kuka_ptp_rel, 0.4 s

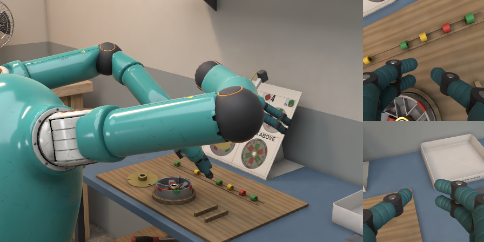R joints 106 90 -71 128 -128 76 -9, 571 -298 285, 80 -16 -57, -20 -98 1, 27, tips 0 -23 146, 12 21 146, -12 22 146. L joints 122 22 -98 94 -118 78 -7, 544 -71 96, 62 8 -78, -28 -91 -32, 17, tips 0 17 145, 12 -16 147, -12 -17 146. Torso joints 429. Base. Camera -402 -1140 674, 60 75 -29, 78 -62 0

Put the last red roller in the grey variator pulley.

R: PTP_REL {A1 -0.06, A2 -0.05, A3 -0.04, A4 -0.02, A5 -0.05, A6 -0.01, A7 0.03}
R: GRIP(27.3)
L: PTP_REL {A1 -2.64, A2 -12.01, A3 -5.19, A4 -19.14, A5 -9.86, A6 -4.93, A7 -0.04}
L: GRIP(16.8)
